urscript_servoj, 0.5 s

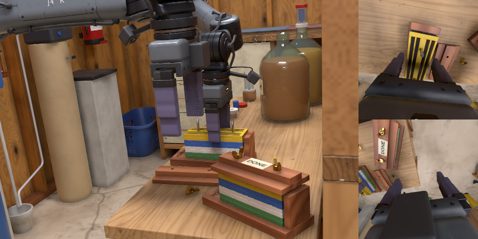R joints -26 15 -11 126 51 -101 -34, 262 -291 942, 0 0 -100, 0 -100 0, 94. L joints -2 21 -51 97 -47 -74 -83, 209 60 801, -1 0 -100, -3 -100 0, 72. Torso joints 678. Base. Camera 495 -854 1111, -38 89 -27, 93 36 -10
servoj([-0.4455, 0.2704, -0.1913, 2.1908, 0.8972, -1.7709, -0.5952]) # right
rq_move(0) # right
servoj([-0.0380, 0.3620, -0.8947, 1.6888, -0.8196, -1.2979, -1.4407]) # left
rq_move(59) # left
set_torso([0.678])
set_base([0.000, 0.000, 0.0000])

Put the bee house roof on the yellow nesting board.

servoj([-0.1223, 0.2956, -0.7695, 1.7699, -0.9481, -1.4118, -1.4252]) # left
rq_move(119) # left
